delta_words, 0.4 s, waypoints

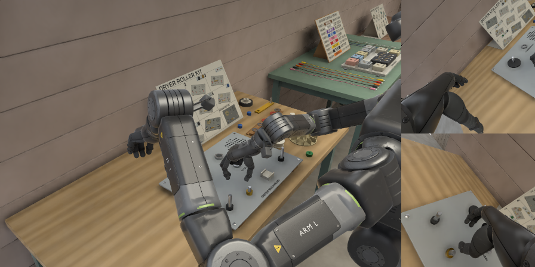R 117 683 840, -1 100 0, -96 -1 27, 45, tips 15 17 124, 24 77 125, 6 77 125, -10 40 66, -21 39 60. L -106 469 631, 0 100 0, 58 0 -81, 96, tips 15 12 123, 21 -106 124, 4 -106 125, -13 -107 122, -28 -104 102. Base. Camera 774, 0 52 85, 100 1 0

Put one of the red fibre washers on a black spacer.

R right 53 down 5 away 143 cw 6 close 1t500500500i500500500m500500500r500501500l500500499 L near 1 tipaway 0 B500500500
